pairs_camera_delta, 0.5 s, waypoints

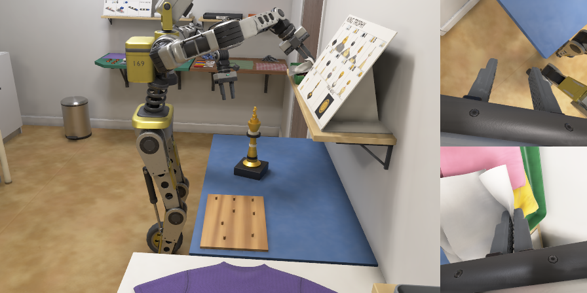R 350 -341 1547, 69 69 23, 72 -61 -34, 4. L 42 -248 1993, 16 98 12, -84 20 -50, 43. Base. Camera 751, 2 -91 -41

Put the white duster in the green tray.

R: position x=+49 y=+22 z=+6 rotation rx=+0.5 ry=-2.8 rz=+5.3 grip=+2 | L: position x=+0 y=+0 z=+0 | base forward=+0 left=+0 turn_left=+0.0
